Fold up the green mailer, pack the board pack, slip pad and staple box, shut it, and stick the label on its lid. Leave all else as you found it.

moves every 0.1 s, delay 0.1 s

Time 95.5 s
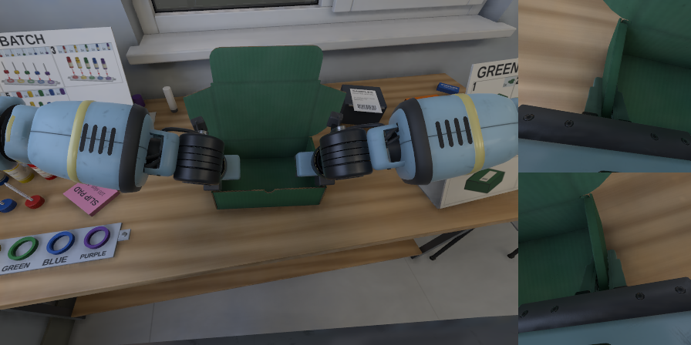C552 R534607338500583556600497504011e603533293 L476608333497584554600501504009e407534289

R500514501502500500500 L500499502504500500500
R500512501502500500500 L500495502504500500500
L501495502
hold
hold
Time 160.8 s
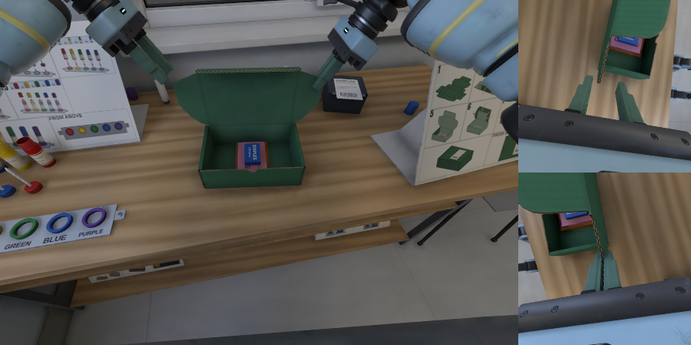C552 R533566366450587497494501600002e589536299 L453558360550587501506498400035e409539290

L513525507
L511522503500500500491
L507513501
L503506501500500500491
L501503501
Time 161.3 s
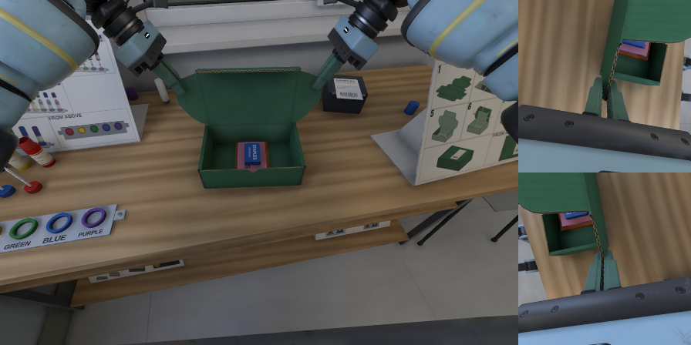C552 R533566366450587497494501600002e589536299 L458568362550587500504498400009e412543290

R497509499499501500500 L501503500500498500500
R497509495499512500500 L501503497499488500500
R496508490499524500500 L502503493499477500500
R494508486499533500500 L504502490500468500500
R492508485499537500500 L506502488499463501500
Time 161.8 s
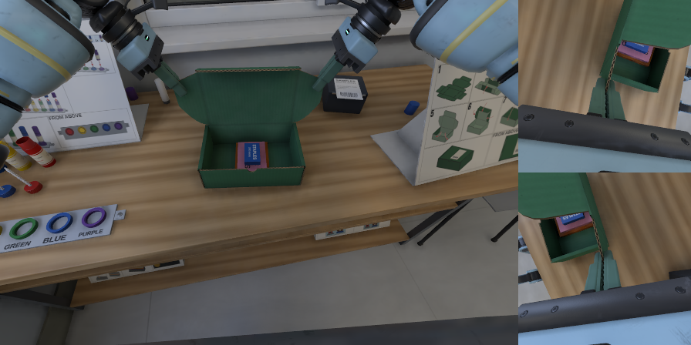C552 R533566364451587506513501599002e596537296 L459568361549587510521499402002e405547288

R490508486499537500500e523495487 L508503488499462501500
R488507487500536500500 L510503489499463501500e494514494
R487508487500535500500 L511503489499464501500e504515499
R486508488501535501500e495502503 L512504490501464500500
R485509488503534501500e486516509 L514505490502465500500
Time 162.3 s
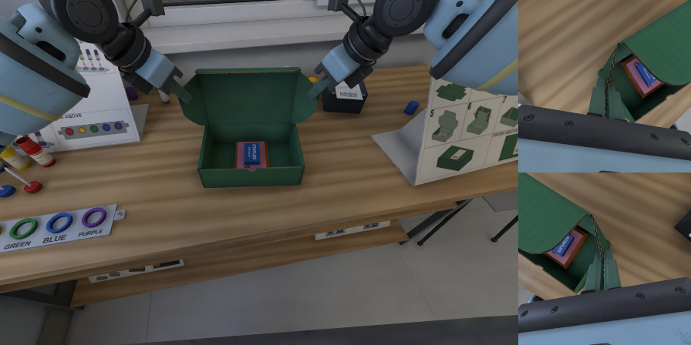C552 R530567357466586538574499568002e607534290 L462568354531586541578501438002e397556282

R485509489504534502500e480523512 L514505490503465499500
R485509490506533504500 L515506490505466498500
R486510490508530504500 L514507490507470498500
R488511489510522504500 L512509490510477498500
R492513489513514504500 L509511489512485498500e511521499
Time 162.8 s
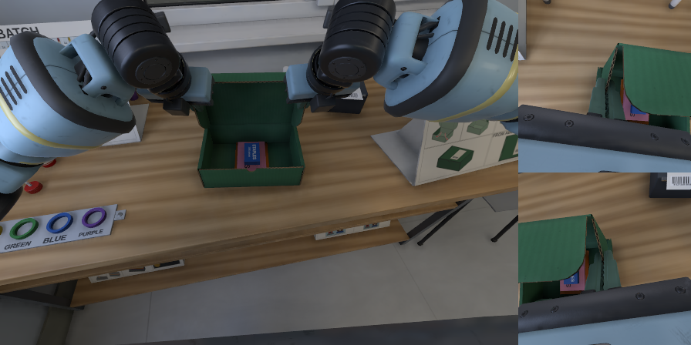C552 R524569351495579562600499510002e598540295 L468570349501578562600500498002e404559285

R495516487516506503500 L506514487516493500500
R497518486518501502500 L504516486518499502500
R498519486519499501500e505518496 L503518486519502503500
R498519487519497500500e504522495 L502519487519503503500
R498519488518496500500 L502519489518503504500
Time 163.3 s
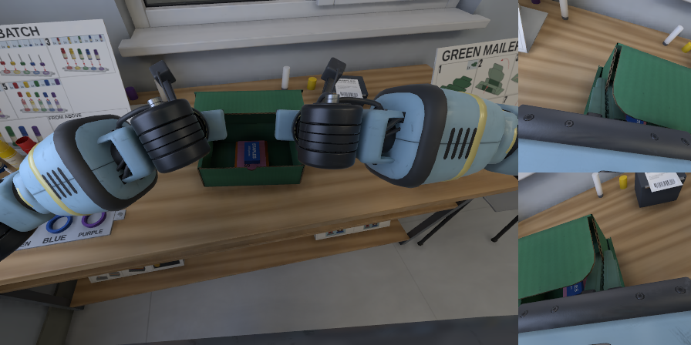C552 R522575344502553585600503496002e598548295 L470576342492553585599495512002e402570280

R499517490516497500500 L502518491516503504500
R498515492513497499500 L502517493513502504500
R498512493509497499500 L502513493509502503512
R497506496504497499500 L502508494504501503500
R498503498 L503501488500501502511
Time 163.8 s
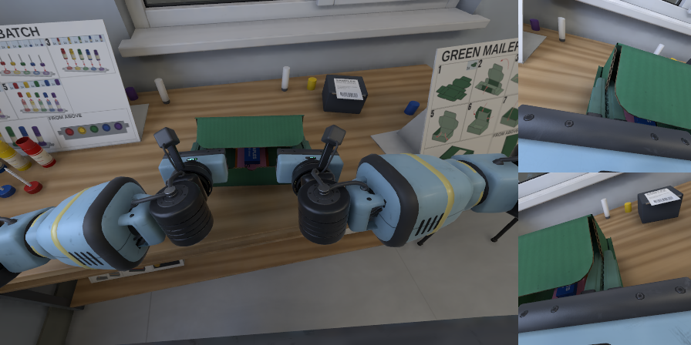C552 R523583340500526597600503499002e599560292 L470583338494525597600496507002e397579272

L503495475e500500501
R500502500 L499493471e497499499
L491495482
L481496495499500501500
L471495500498501502500
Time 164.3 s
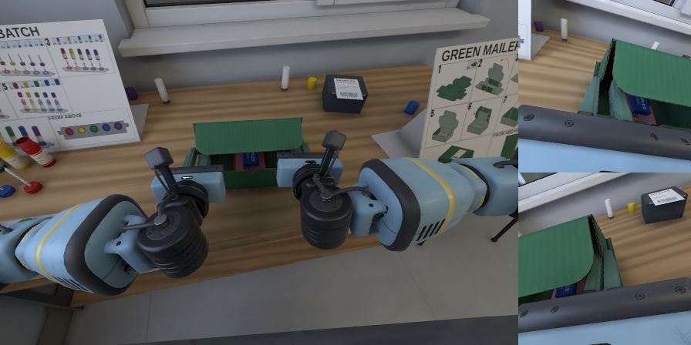C552 R522583339497523597600503503002e599560292 L469582327495524597600497506016e395579271

L471489503494507505500
L480481505488515512500
L491474507483520516500e471458494
L498472507481522517500e484467499
L504473507481523518540e496474506
